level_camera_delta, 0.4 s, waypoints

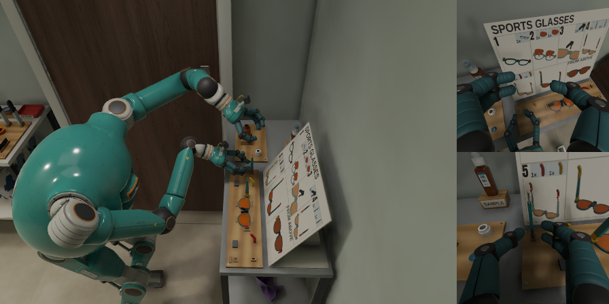R 46 948 919, 91 40 -7, -8 1 -100, 26, tips 0 -22 146, 12 21 147, -12 21 147. L 88 742 870, 73 61 -29, -37 -1 -93, 51, tips 0 34 131, 12 -33 132, -12 -34 132. Camera 1010, -2 69 72, 100 2 0

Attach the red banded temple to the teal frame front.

R515507499500500500487t500507500i500493500m500494500 L500500500500500500499t500500500i500500500m500500500
